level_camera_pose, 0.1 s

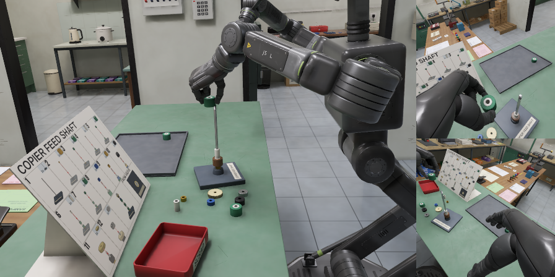R 106 202 1387, 13 91 -40, -95 0 -32, 96, tips 15 -12 123, 21 106 124, 4 106 125, -13 107 122, -28 104 102. L -12 262 991, 9 91 41, 98 0 -21, 15, tips 15 -26 124, 15 -67 125, 6 -45 63, -10 -42 56, -22 -42 51. Base. Camera 540, -2 35 94, 100 6 0
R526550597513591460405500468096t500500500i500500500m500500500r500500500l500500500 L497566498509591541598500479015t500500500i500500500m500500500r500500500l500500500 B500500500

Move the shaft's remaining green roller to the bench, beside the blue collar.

L495577488509591541598500479000t501487497i502514496l501501500
